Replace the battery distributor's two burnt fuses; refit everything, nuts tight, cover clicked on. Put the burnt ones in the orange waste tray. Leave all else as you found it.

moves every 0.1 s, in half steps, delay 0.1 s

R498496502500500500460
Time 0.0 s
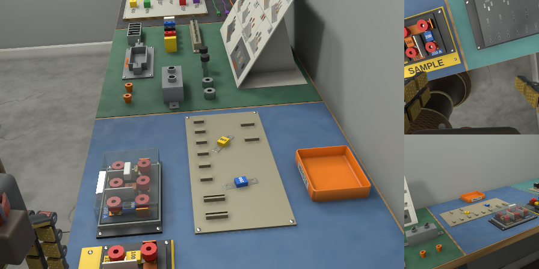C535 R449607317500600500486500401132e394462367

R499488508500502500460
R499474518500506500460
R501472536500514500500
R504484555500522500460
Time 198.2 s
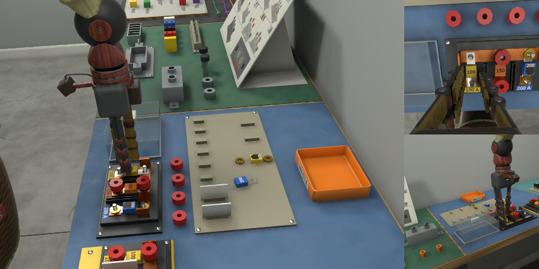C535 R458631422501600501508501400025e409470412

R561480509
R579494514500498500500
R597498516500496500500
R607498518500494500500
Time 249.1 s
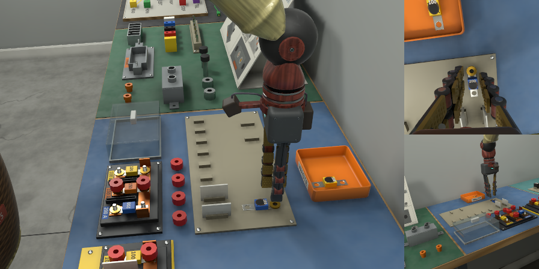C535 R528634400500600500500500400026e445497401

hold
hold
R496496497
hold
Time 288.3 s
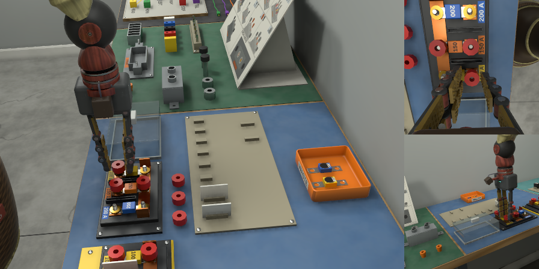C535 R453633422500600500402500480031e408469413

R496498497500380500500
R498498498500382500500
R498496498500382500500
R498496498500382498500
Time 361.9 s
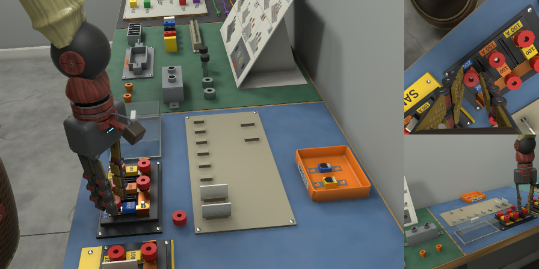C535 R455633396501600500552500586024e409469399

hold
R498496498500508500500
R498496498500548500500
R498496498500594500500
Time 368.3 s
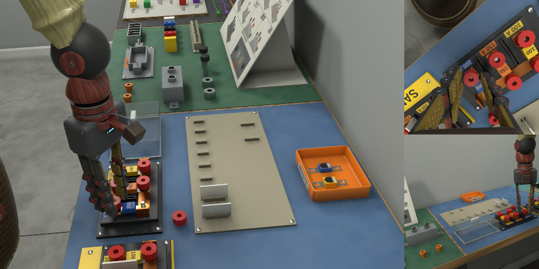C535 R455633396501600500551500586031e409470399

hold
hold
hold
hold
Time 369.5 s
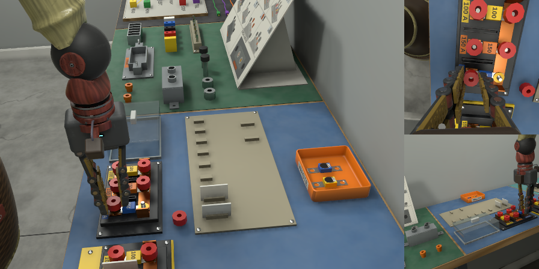C535 R456633395501600500599499511023e409470398

R498496500500620500500
R498496500502618498500
R498496500502618498500
R500496500500620500500
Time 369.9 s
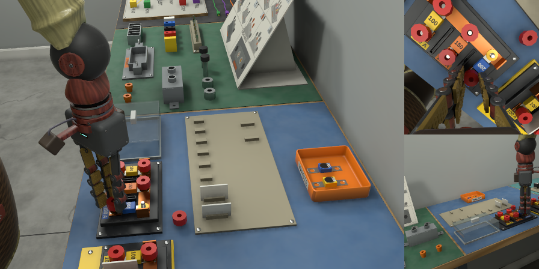C535 R455633395501600500571499429023e409470398

R500496500500620500500
R500496500502620498500
R500496500502620498500
R500496500500618498500
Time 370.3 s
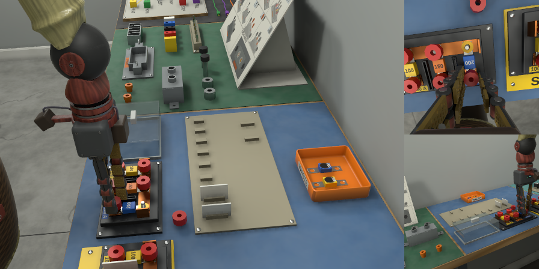C535 R455633395501600500488500401023e409470399

R500496500500618498500
R500496498502620498500
R500496498502620498500
R500496498500620498500
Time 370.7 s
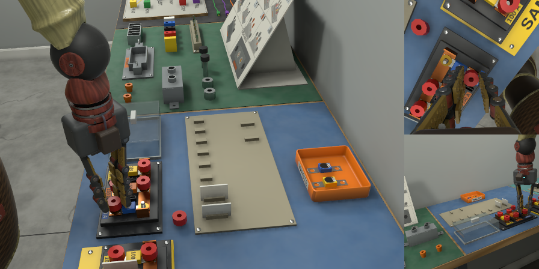C535 R455633396500600500415500447023e409470399

R500496498500618498500
R500498498500618498500
R500498498500620498500
R501498496500620498500
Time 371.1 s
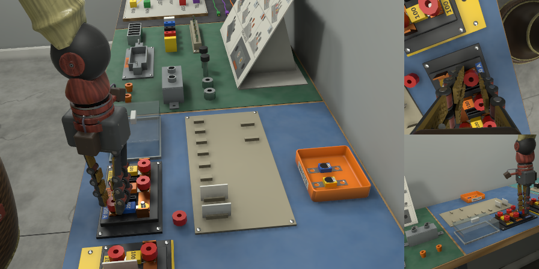C535 R455634396500600500406500533023e410470399

R501498496500620498500
R501498496500610498510
R501496496500568500507
R499496496500526500500
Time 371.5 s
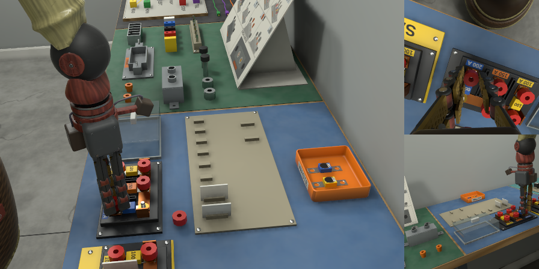C535 R455634396501600500460500592023e410470398

hold
hold
hold
R498498502500490500500
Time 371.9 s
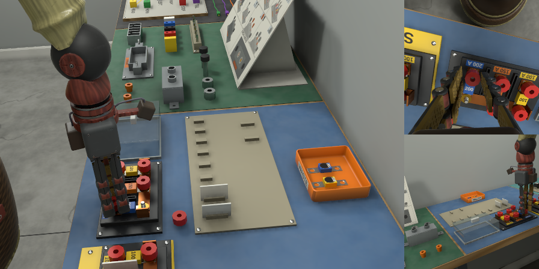C535 R456633395501600500465500594030e409470398

R498498500500450500500
R498496498500406500500
R498496498500384498500
R496496497500382498500
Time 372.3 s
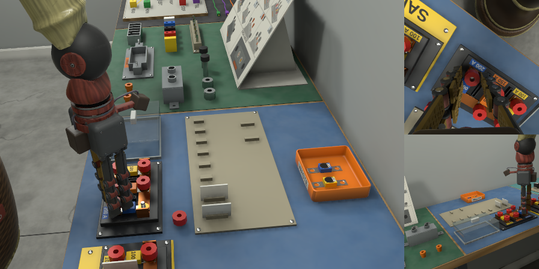C535 R456633395501600500426500567030e410470398

R496496497500382500500
R498496500500380500500
R498498500500380500500
R498498498498382500500
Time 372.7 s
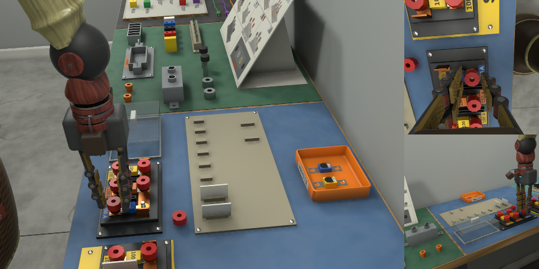C535 R455633396501600500401501484030e409470398

R498496498498382500500
R498496498500380500500
R498498498500380500500
R498498498500382500500
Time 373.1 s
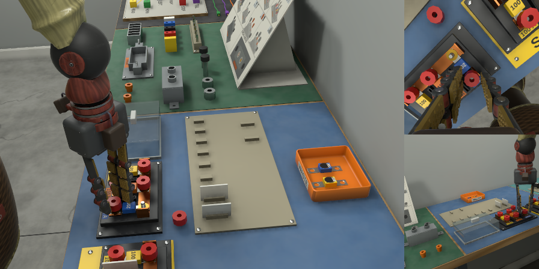C535 R456633395501600500451500413030e409470399

R498496500500382500500
R498496500500382500500
R496498499500380500500
R496498497500380500500
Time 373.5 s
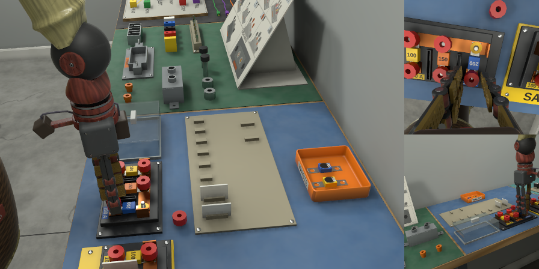C535 R456633396501600500537500407030e409470398

R498496498500382498500
R498496498500382498500
R498498498498380500500
R498498500498380500500
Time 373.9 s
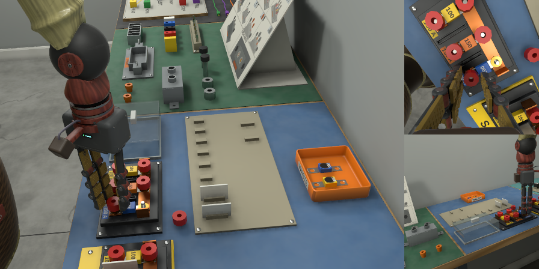C535 R455633395501600500596499471030e409470398

R498498500500382500500
R498498498500382500500
R498498498500380500500
R496498499500388498500
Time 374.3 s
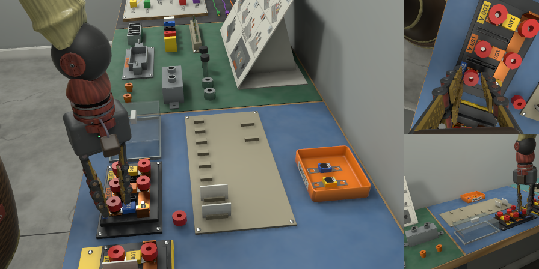C535 R456633395500600500582500557030e409470398

R498498500500432498500
R498496498500476500500
hold
hold
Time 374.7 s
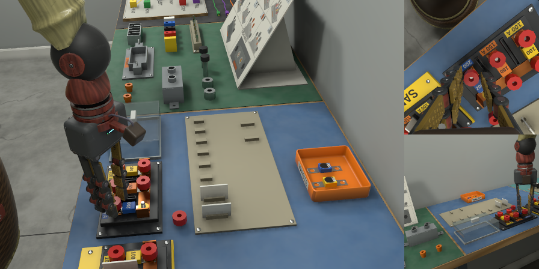C535 R456633395501600500551499586030e409470398

R496498499500500500483
hold
hold
R498496498
hold
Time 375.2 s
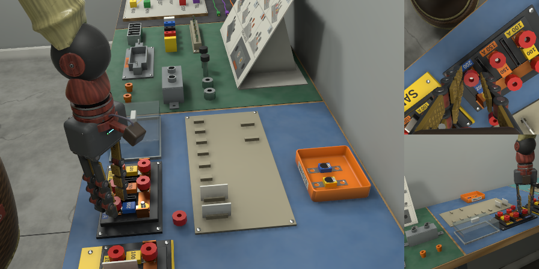C535 R455634396501600500551500586028e409470399

hold
hold
hold
R498496498500510500500
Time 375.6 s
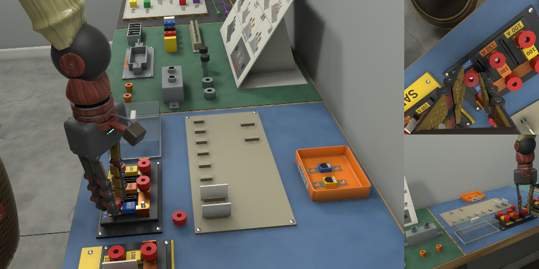C535 R455634396501600500551500586023e409470398

R498496498500550500500
R498496498500592500500
R498496498500612500500
R496496497500616500500
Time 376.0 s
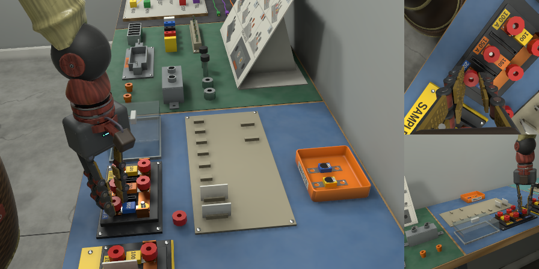C535 R455634396501600500578499562023e409470398

R496496497500616500500
R496496497500616500500
R496496497500616500500
R496496499500616500500
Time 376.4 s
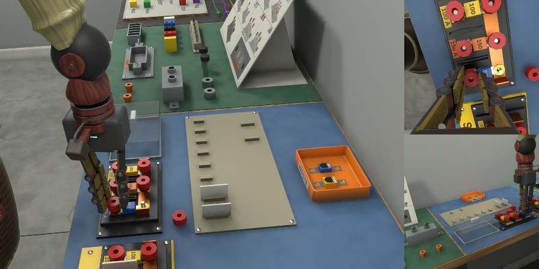C535 R455634395501600500598499480023e409470398

R496496499500616500500
R496496499500616500500
R498496500500616500500
R498496500500616500500
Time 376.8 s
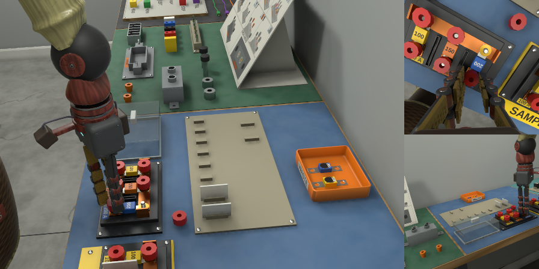C535 R455634395501600500548500412023e409470399

R498498500500616498500
R498498500500616498500
R498498500500616500500
R500498500500614500500
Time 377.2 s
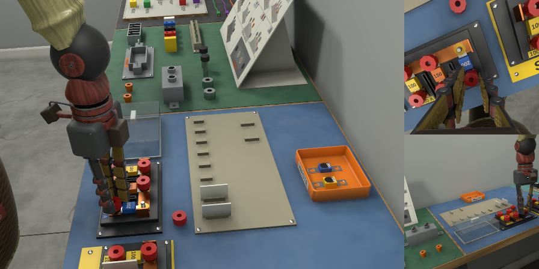C535 R455634395501600500463500407023e409470399

R500496500500598500500
R500496500500580498500
R500496498500562498500
R500496498500544500500
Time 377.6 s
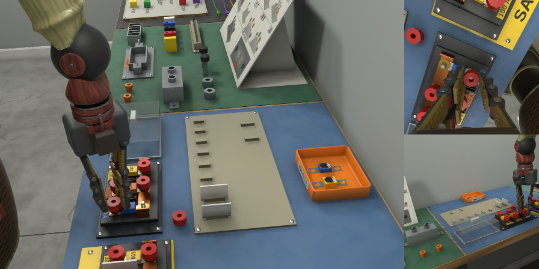C535 R455634395500600500410500455023e409470399

R500496498500524500500
R500496498500510498500
hold
hold
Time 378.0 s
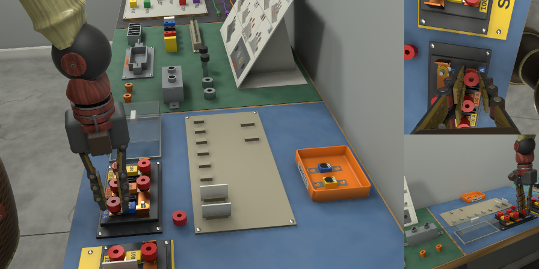C535 R455634396500600500403500474022e409470399

R500496498500502498510
R500496498500502498508
hold
hold
R496498497
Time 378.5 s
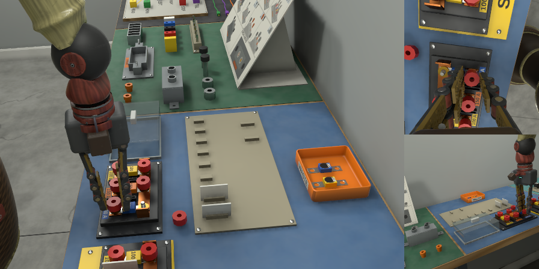C535 R456634396501600500403501475029e409470399

hold
hold
hold
R498480500500496500500
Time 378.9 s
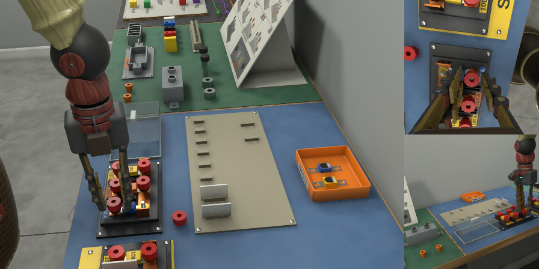C535 R455634395501600500403501475031e409470399

R500462498500492500500
R508454497500478500500
R519458495500460500500
R529476494500444500500
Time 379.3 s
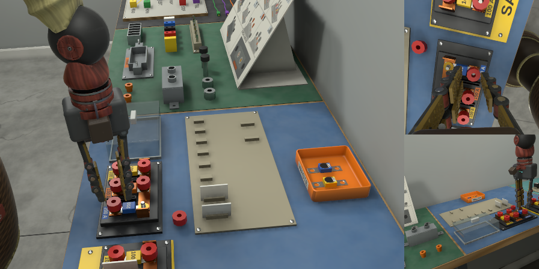C535 R457626395501600500407501463031e405466399

R535492493500432502500
R539500494500422502500
R544500492500414500500
R544500492500410500500
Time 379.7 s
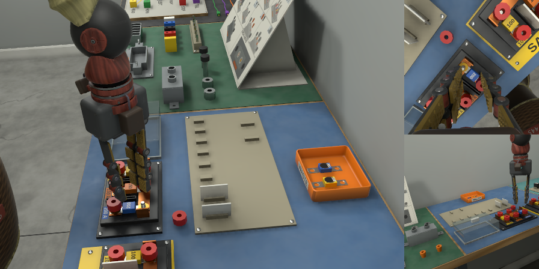C535 R465625394500600500439500421031e408467399

R544500492500408500500
R544500492500408498500
R542500492500410498500
R540500492500418500500
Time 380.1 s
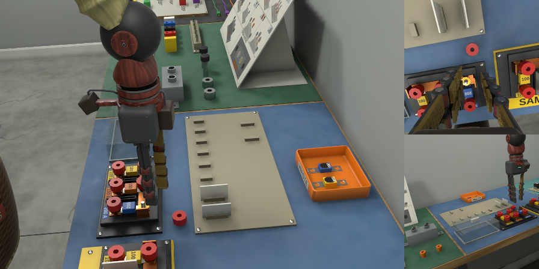C535 R475626393500600500503500400031e414470398

R537502493500426500500
R529514494500438500500
R523526495500452498500
R512534498500470498500
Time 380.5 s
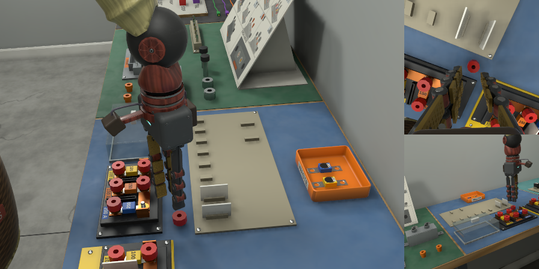C535 R483629392500600500552500415031e420474397

R504534499500486498500
R498520498
hold
hold
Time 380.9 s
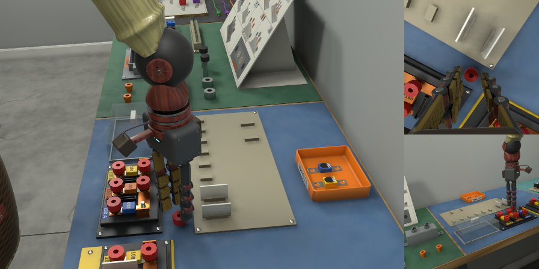C535 R485635391500600500561500421031e425479396

R496496499500500500500
R498498500
R498506498
R498512498
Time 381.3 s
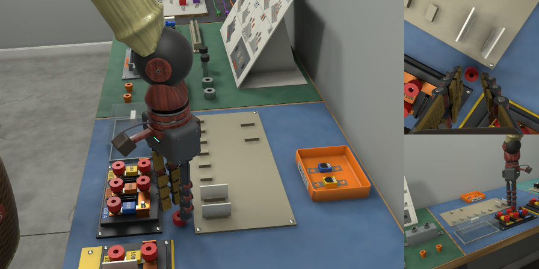C535 R485635391500600500561500421031e425479396

R496516499
R496514499
R496508499
hold
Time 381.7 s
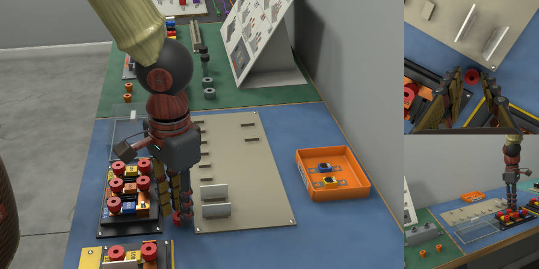C535 R484639392500600500561500421031e426481396

hold
R498496498500500500488
hold
hold
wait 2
